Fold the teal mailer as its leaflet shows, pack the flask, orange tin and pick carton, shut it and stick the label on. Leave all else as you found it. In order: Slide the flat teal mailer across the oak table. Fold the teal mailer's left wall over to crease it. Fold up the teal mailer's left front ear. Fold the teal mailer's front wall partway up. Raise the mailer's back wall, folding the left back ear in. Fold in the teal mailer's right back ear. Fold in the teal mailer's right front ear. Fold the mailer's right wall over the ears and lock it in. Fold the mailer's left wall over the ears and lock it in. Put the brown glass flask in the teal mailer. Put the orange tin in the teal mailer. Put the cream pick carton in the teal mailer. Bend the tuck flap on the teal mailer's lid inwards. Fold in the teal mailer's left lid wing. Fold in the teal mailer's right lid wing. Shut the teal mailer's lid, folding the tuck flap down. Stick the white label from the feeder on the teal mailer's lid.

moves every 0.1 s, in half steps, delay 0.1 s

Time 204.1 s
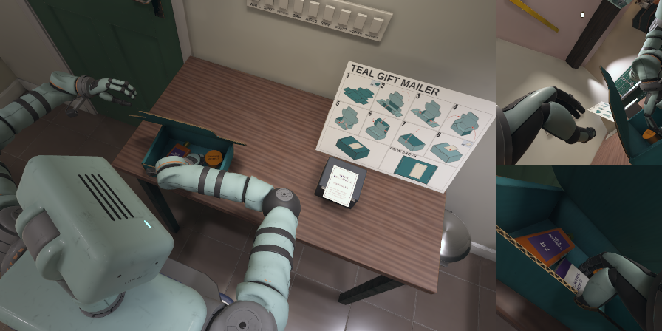C561 R459718365499600501538499593049t511509604i518569605m504571605e522671317 L414673401586550492450586498027t513481604i517442605m503441605e337658342

Rt502508500i500497500m500496500 L488452480487470485500
Rt502506500i500498500 L494456472488470486500
Rt502505500m500497500 L499460463490470485500
Rt502504500i500499500 L503464456488472483500
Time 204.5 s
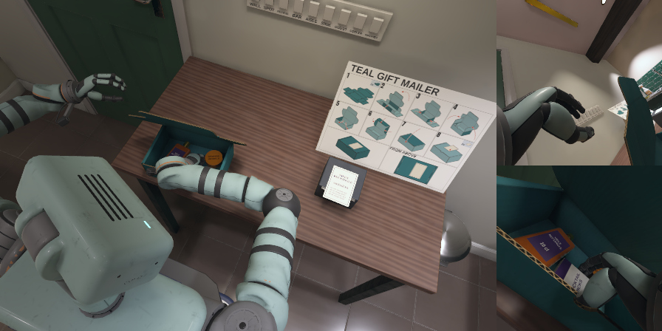C561 R459718365499600501538499593050t511508604i518570605m504571605e522671317 L412663396591540509462590480027t513481604i517441605m503441605e327648330

Rt502503501 L512470453488472483500
L519478451487470485500e486448462
L530488451487470485500e489476473
Rt502503500i500499500m500497500 L539498454487470485500e482532475
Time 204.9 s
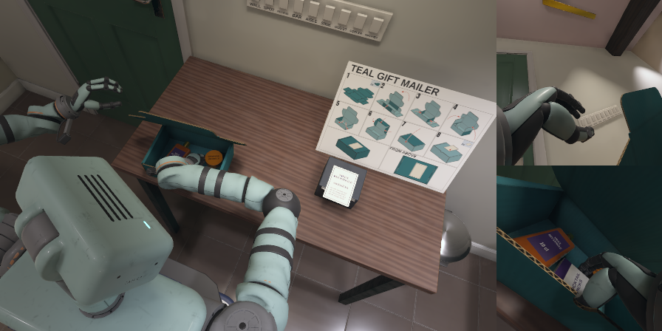C561 R460718365499600501538499593051t511508604i518571605m504572605e522671317 L417658386591532526478591465027t513481604i517441605m503441605e323639322

L526500467491480489500e485554481
L511500486496492496500
hold
hold
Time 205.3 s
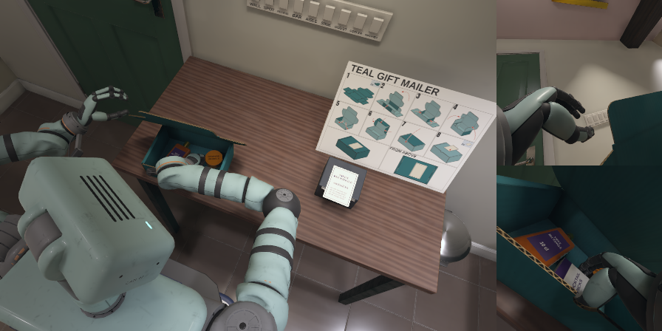C561 R460718365499600501537499593051t512507604i518571605m504572605e522671317 L420658382590529533486590459027t513481604i517441605m503441605e321646319

Rt501503501
hold
L499498499
hold
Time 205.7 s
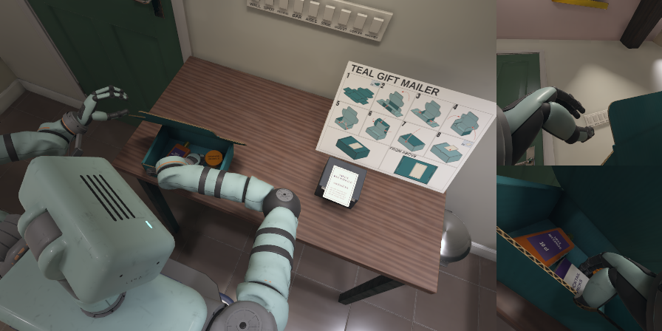C561 R460718365499600501538499593051t512508604i518571605m504572605e522671317 L420658382590529533486590459027t513481604i517441605m503441605e321645319

hold
L500498500
Le494528494
Le493574482
Le497598477
